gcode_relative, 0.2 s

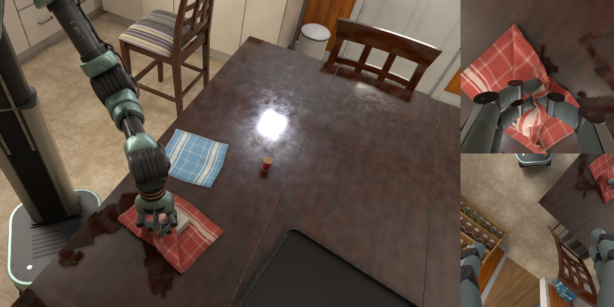R 624 10 1448, 0 0 -100, 0 100 0, 126, tips 0 -75 146, 12 74 147, -12 74 147. L 536 396 996, 9 4 -100, -18 -98 -6, 0, tips 0 6 142, 12 -5 144, -12 -5 144. Camera 989 332 1812, -59 30 -75, 34 93 11

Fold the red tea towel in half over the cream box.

T2 G91 G1 X0.1 Y2.9 Z2.4 A-0.1 B-0.5 C0.8 S0.0
T2 M100 (thumb) 0.0 -1.1 -0.2
